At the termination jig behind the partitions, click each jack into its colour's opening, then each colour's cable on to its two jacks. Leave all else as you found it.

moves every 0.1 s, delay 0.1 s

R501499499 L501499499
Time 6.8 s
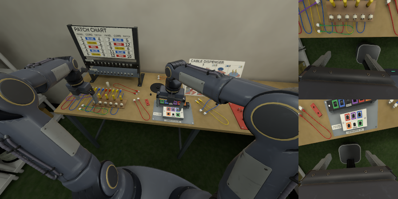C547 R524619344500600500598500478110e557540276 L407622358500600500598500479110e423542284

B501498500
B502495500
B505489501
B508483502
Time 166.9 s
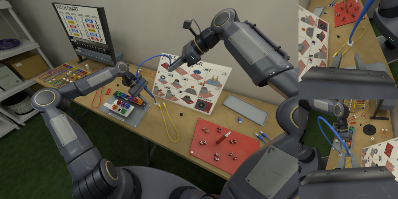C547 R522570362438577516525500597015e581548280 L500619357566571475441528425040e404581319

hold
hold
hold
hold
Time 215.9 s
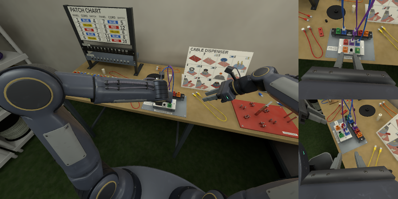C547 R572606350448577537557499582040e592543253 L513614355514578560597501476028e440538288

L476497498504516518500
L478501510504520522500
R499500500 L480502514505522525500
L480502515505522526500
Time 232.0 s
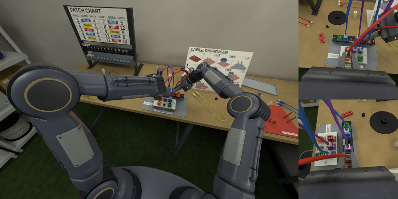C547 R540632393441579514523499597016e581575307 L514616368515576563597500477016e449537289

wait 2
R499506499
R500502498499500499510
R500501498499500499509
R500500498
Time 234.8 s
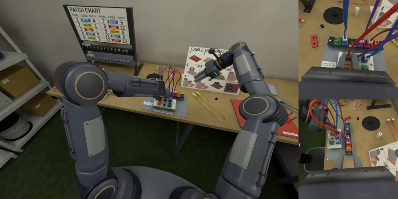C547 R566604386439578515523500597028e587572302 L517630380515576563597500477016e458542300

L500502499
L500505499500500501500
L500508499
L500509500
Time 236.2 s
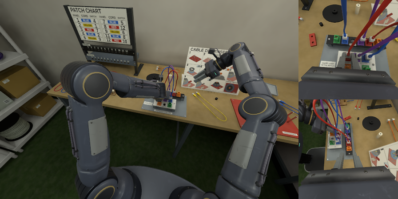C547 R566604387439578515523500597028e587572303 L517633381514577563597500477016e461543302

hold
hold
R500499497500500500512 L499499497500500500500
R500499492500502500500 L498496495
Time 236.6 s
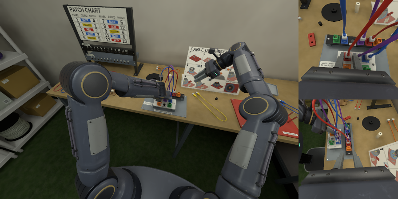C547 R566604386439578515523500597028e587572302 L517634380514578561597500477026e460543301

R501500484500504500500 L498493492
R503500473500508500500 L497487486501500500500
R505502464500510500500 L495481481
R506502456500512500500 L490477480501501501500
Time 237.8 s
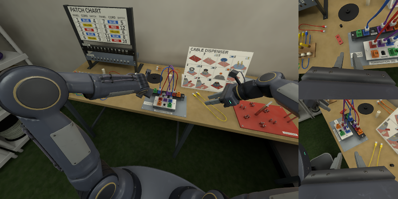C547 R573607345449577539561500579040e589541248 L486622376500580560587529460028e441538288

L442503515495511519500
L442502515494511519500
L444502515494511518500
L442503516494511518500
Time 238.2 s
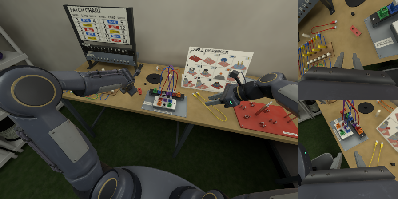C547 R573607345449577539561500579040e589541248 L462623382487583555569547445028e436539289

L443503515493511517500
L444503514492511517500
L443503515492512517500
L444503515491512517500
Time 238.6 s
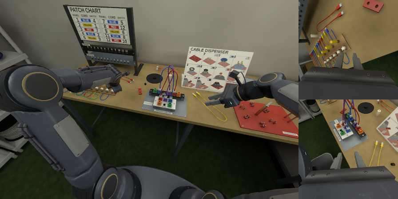C547 R573607345449577539561500579040e589541248 L437625389475584549545555430028e433541293

L443503515490511517500
L444502515490511516500
L444502514490511515500
L444502514489511515500
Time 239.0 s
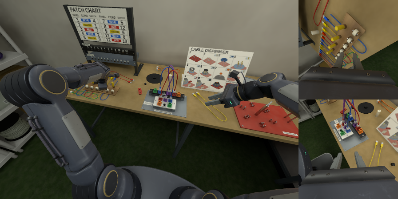C547 R573607345449577539561500579040e589541248 L413626396462583542519551416028e431545300

L445502514488511515500
L444502514488511515500
L444502515487510514500
L443502515486510514500
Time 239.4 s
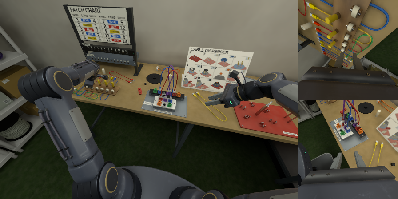C547 R573607345449577539561500579040e589541247 L389628402451580534495537407028e427553309

L445502514486510513500
L448502513487510512500
L451504513487509511500
L461509510490507509500
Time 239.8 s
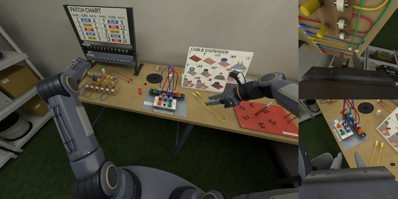C547 R573607345449577539561500579040e590541247 L365629408441576525477514404028e421566320

L475516506494505506500
L488518503497503504500
L496519501
L500516500
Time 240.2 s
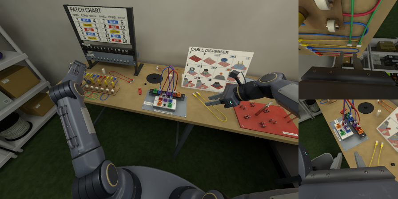C547 R573607345449577539561500579040e590541247 L353636411436573521469500405028e418578326

L501510499
L501503499
hold
hold
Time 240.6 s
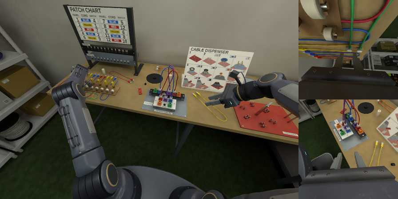C547 R573607345449577539561500579040e590541247 L352641412435573522469500405028e418580327

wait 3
L502498499
R501499498
hold
R501500499
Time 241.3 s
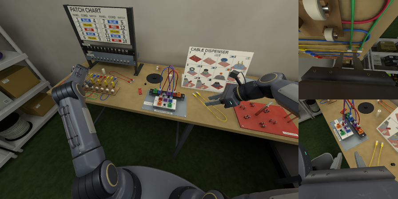C547 R573607345449577539561500579040e590541247 L353640412435573522469500405028e418579327

hold
hold
L500501499
L499503498500499500500
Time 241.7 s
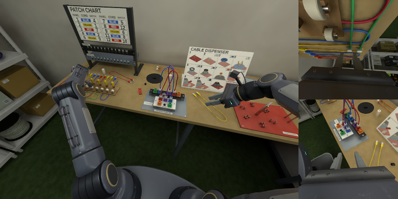C547 R573607345449577539561500579040e590541247 L353640412435573522469500405028e418579327

L498506498500498500500
L497509498
L498511499500499500500
L499512499
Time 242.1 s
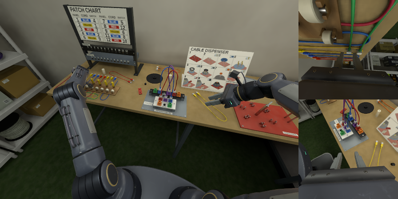C547 R573607345449577539561500579040e590541247 L352643411435573520470500405028e418581328

L500508499
L500504498
hold
hold
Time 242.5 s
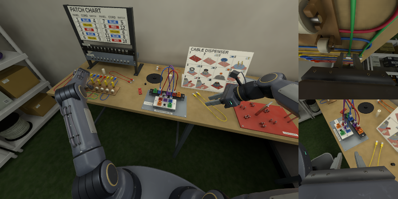C547 R573607345449577539561500579040e590541247 L352647411435573520471500404028e417583329

L500499499500500500472
hold
hold
hold
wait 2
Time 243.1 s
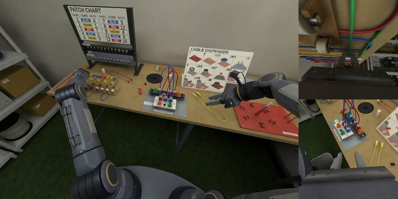C547 R573607345449577539561500579040e590541247 L352648411435573520471500404016e417583329

hold
hold
R500501499502495499500 L500494497
R499503499503490498500 L500487495
R498506499505482498500 L499477492500500499500
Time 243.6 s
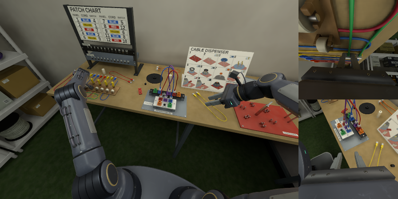C547 R573607345448577537557499582040e590541248 L351646411435573520471500404016e417583329

R497508498507474498500 L499469488500500498500
R496510499509469498500 L500461486501500497500
R496510499510467499500 L504458486501501495500
R496510499511467501500e514516527 L511454488503501491500
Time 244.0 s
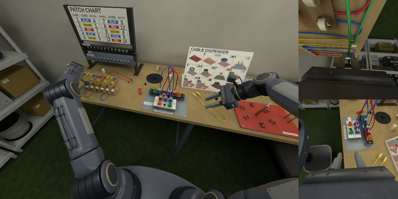C547 R571611345438575523521487597040e595545255 L351633406437575521470502404016e417574324

R497510498511470502500 L517452489505502489500
R497508498509476502500 L521449489506502487500
R499505498507484502500 L523449490506502486500
R499503499504491501500 L524447490506502485500
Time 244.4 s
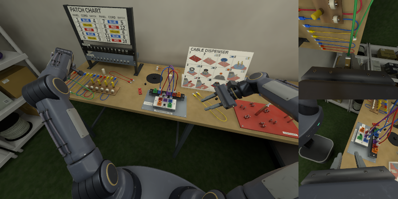C547 R570615344430571507482474595040e600551265 L359612402451583528469514406016e416563313

L524449490505502485500
L524447490505502485500
L525450490505503485500
L531456491504504484500
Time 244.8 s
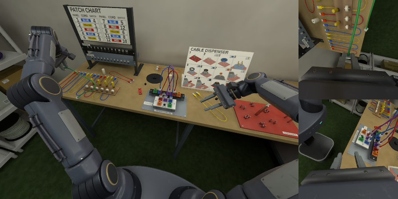C547 R570616345429571505478471593040e601553267 L369590398471588536471528409016e416557307

L539464491502504482500
L549476492499505481500
L558484493498507479500
L562489494498508478500
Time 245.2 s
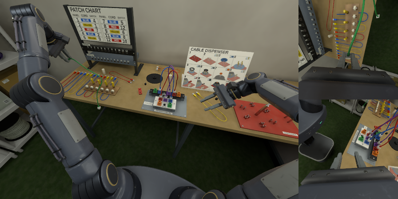C547 R570616345430571505478472593040e601553267 L387577395498592539473537411016e417557308

L563490493497508478500
L562490493497508479500
L562490493497508479500
L561490491496508480500
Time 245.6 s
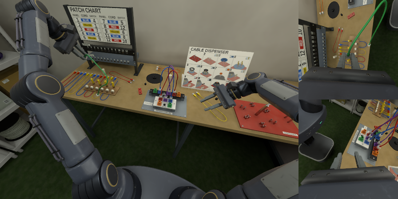C547 R570616345429571505478472593040e601553267 L413572393531589535475543413016e418556307

L561492489496507481500e497497493
L559495484494505484500
L557498479493503488500
L556501476492502491500
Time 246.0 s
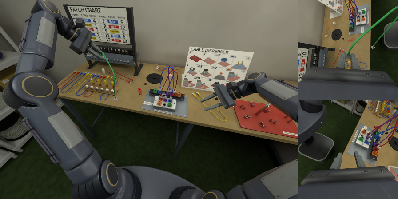C547 R570615345430571505478472593040e601553267 L439569388555580525478542412016e418553303

L554502475491501493500
L555503474490501494500
L553503474491501495500
R500499499 L554503474491501494500
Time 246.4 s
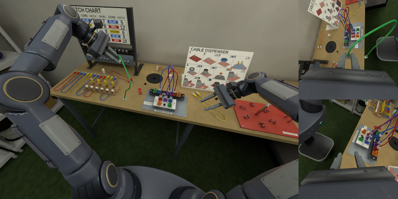C547 R569615345429571505478472593040e601553267 L462570378563576514480533408016e420548296

L553502474491501494500
L553502474490501495500
L552501474490501495500
L552501476491501495500
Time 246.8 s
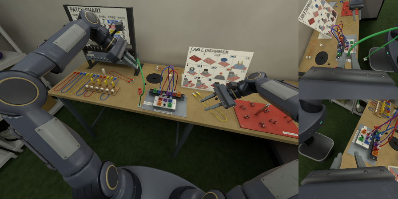C547 R569615345429571505478472593040e601553267 L485571368569572502481521404016e423545292

L550500480492501496500
L550499485493501498500
L547498491494500499500
L546497495494499499500
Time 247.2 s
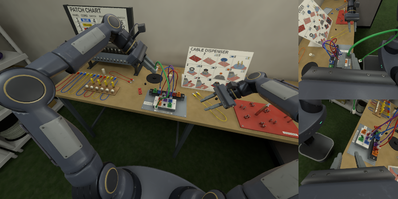C547 R569615345429571505478472593040e601553267 L507571360572569493480510402016e427545296

R499499499 L545497496495499500500
R494500499 L543497497496499500500
R487502500 L540497497496499500500
R476504501 L531497497497500500500
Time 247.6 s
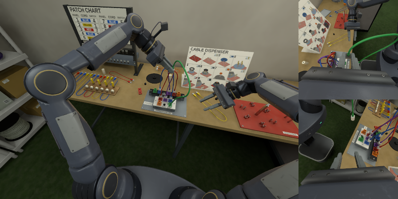C547 R568616345429571505478472593040e600553267 L526571359572568489482503402016e435547305

R466506502 L520498498498500500500
R464506501 L509498499
R469505501
R479503500
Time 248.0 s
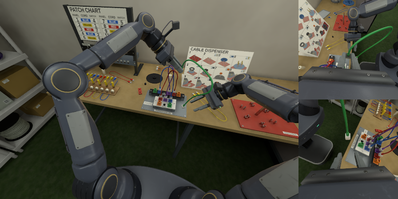C547 R555618345429571505478472593040e598552268 L534570359572568487482500402016e442548309

R489501500
hold
hold
hold
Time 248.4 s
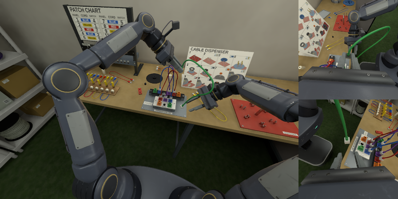C547 R551619346429571505478472593040e597552269 L534570359572568487482500402016e442548309

hold
hold
R499499499 L498500499
hold
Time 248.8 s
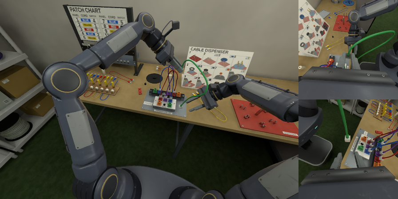C547 R551619346429571505478472593040e597552269 L534570359572568487482500402016e442548309

hold
hold
hold
hold
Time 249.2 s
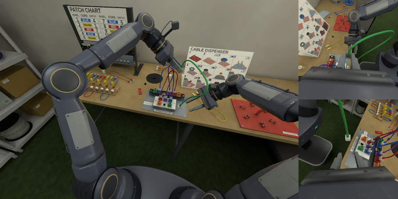C547 R551619346429571505478472593040e597552269 L534570359572568487482500402016e441548309

hold
hold
hold
hold
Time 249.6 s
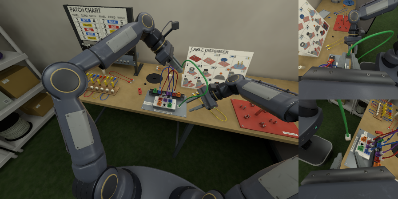C547 R551619346429571505478472593040e597552269 L534570359572568487482500402016e441548309

hold
hold
hold
hold
R496498499
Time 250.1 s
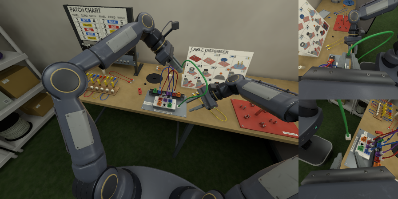C547 R551619346429571505478472593040e597552269 L534570359572568487482500402016e441548309

R493497498500501499500
R487494496501502498500
R482492494501503497500
R479492494501503497500
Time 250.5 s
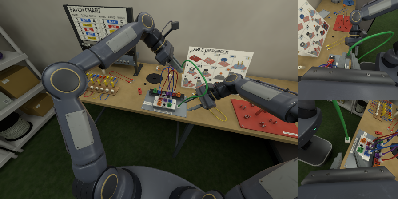C547 R547618345431572507479471593040e596550268 L534570359572568487482500402016e441548309

R479493494501502497490
R480495494
R482497495500501499500
R487499497
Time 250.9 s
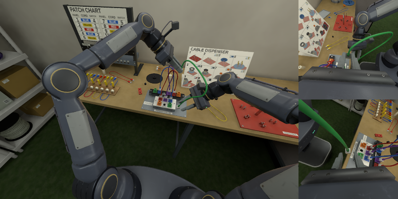C547 R538615343434574509481471594030e593547265 L534570359572568487482500402016e442548309

R492499498
hold
hold
R499500499500500500470
hold
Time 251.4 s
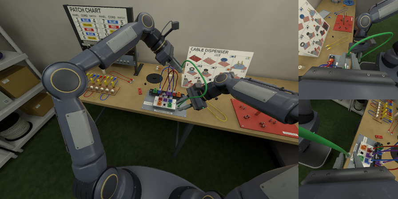C547 R535615342434574509481471594030e592546265 L534570359572568487482500402016e442548309

hold
R500499499
hold
hold
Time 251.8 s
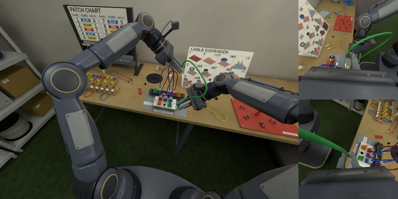C547 R535615342434574509481471594016e592546265 L534570359572568487482500402016e442548309

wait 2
R499499500499504499500 L494504500
R498500501497509498500 L486509502
R496500503494517496500 L473517504
R495501505491525494500 L463524506500501500500
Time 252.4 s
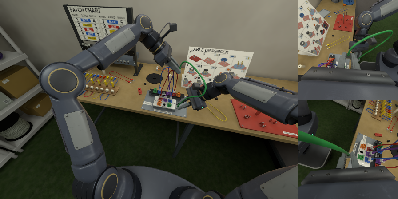C547 R535615343436576512487474596016e591545264 L531572360572568487482500402016e439548309

R495501506491530494500 L457528508
R496500506492533494500 L455530509499501500500
R496500506493534496500 L455530510
R495500506494535497500 L457531512500501500500
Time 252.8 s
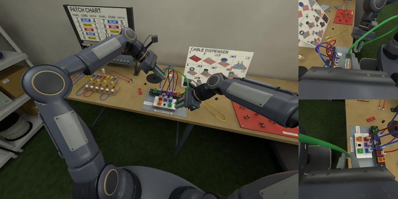C547 R533616346451583526526486595016e584541260 L514584363572568486481500402016e430549305

R496500506496535498500 L466531518500502500500
R496499506497535499500 L475532527
R496499507499536501500 L486532537
R496499506501535502500 L495531542
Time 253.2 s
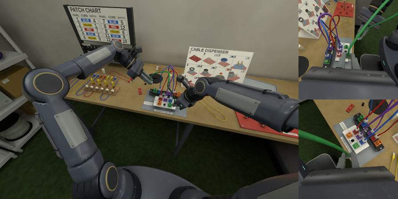C547 R532616349471586541570490571016e577538257 L499598372572568484479500402016e425554310

R496499505502535503500 L499531544501501500500
R496499505504536504500 L500531545
R496499505506535504500 L502530540
R497498505507533505500 L506530533
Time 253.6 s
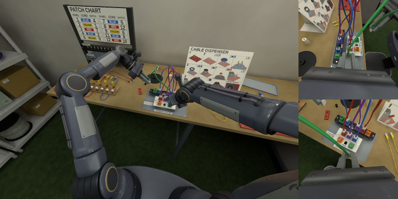C547 R530616351492584553596492526016e568535257 L497612391572568483477500403016e430569326

R497497504508530505500 L514529521
R498498503508524505500 L521527508500500500500
R499498501505515503500 L523521499
R500499500502507502500 L520515496
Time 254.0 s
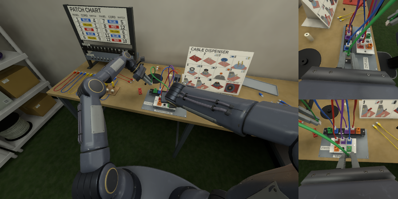C547 R528615354512578561599498484016e557534257 L502624401572567483477500403016e438581335

R500499499501503501500 L515510495
L508506497
L504502498
hold
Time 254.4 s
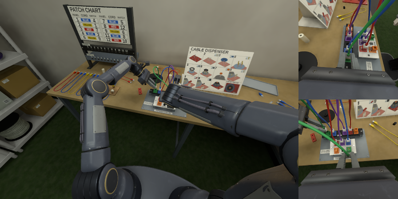C547 R528615354515577562597500477016e555534257 L509630400572567483477500403016e439582336

hold
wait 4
L501498499
hold
hold
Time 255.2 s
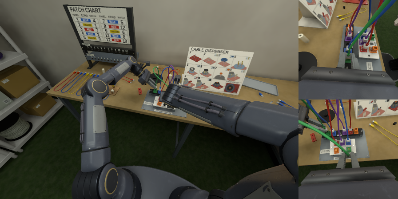C547 R528615354515577562597500477016e555534257 L509630400572567483478500403016e440582336

hold
L500501498
L500502498501501501500
L500505498
L501508498501500502500
